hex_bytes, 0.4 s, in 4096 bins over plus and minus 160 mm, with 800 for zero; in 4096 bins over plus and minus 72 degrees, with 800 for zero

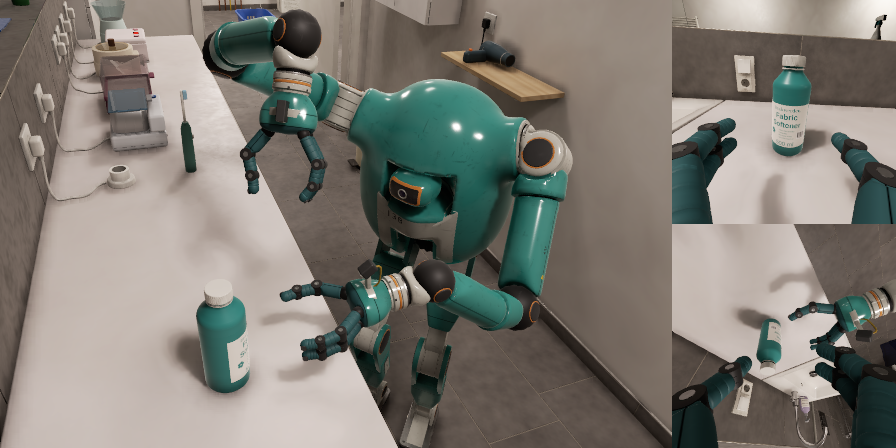R -71 409 707, -9 90 -43, 98 -1 -21, 69, tips 0 -44 145, 12 43 146, -12 42 146. L -33 582 592, -94 11 -33, -33 0 94, 105, tips 0 62 146, 12 -60 146, -12 -60 146. Camera 686, 2 56 83, 100 -4 0

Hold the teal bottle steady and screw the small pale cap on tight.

80080180080080080071780080080080080080080080080081780279E8008008002BC800800800800800800800800800
